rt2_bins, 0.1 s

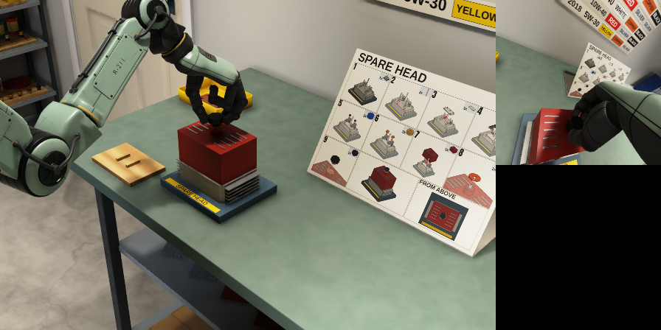R 719 -17 188, 1 1 -100, 74 -68 0, 26, tips 19 33 148, 30 78 150, 8 78 150, -13 51 67. Base. Camera -167 -759 785, 68 51 -53, 59 -80 0

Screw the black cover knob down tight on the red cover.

0 128 128 128 128 128 97 230 128 127 128 128 128 128 128 128 128 128 128 128 128 128 128
